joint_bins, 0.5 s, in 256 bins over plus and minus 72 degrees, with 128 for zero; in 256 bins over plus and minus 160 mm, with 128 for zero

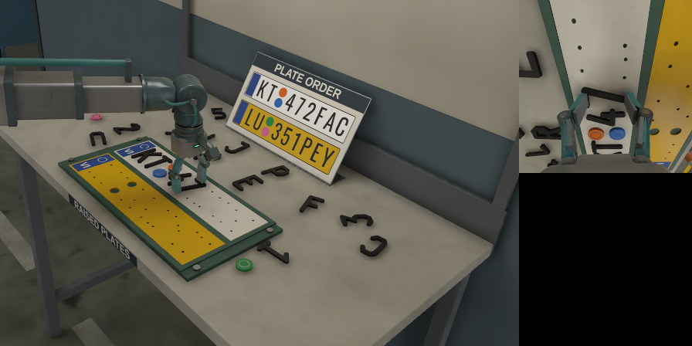R joints 24 87 104 101 0 -86 66, 656 -273 20, 1 0 -100, -100 0 -1, 63. Torso joints 663. Camera -6 -1157 710, 61 60 -51, 73 -68 7

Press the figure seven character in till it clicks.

123 133 123 123 128 123 134 219 128
